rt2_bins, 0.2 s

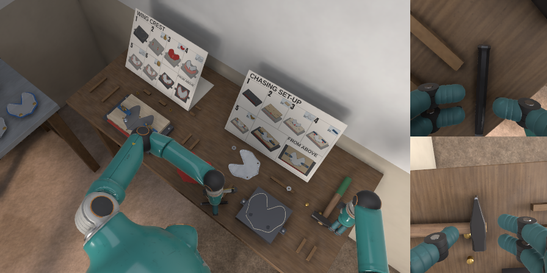R 551 -348 108, 0 0 -100, -100 2 0, 40, tips 0 -29 146, 12 28 147, -12 28 147. L 356 56 19, 0 -2 -100, -76 -65 1, 24, tips 0 21 129, 12 -20 131, -12 -20 131. Base. Camera 61 -163 1266, 35 31 -88, 62 -78 -2

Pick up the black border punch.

0 128 128 128 128 128 128 175 128 128 128 128 128 128 128 128 128 128 128 122 128 128 128 205 128 128 128 128 128 128 128 128 128 128 128 128
